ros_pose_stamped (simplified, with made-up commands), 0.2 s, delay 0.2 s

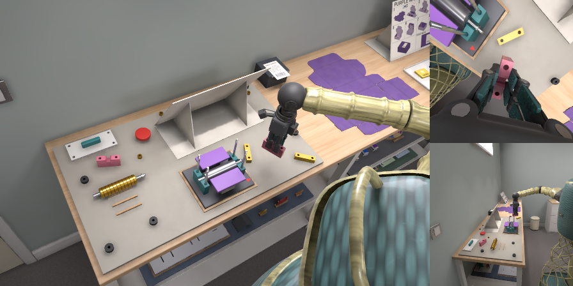R 517 -482 156, 0 -1 -100, 25 -97 1, 20. Base. Camera 130 248 1097, 43 -46 -78, -65 -76 10
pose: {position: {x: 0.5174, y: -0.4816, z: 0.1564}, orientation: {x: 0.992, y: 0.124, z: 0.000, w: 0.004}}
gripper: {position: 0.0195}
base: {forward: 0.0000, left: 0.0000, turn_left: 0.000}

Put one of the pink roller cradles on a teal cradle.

pose: {position: {x: 0.5500, y: -0.4187, z: 0.2270}, orientation: {x: 1.000, y: -0.007, z: 0.001, w: 0.000}}
gripper: {position: 0.0085}
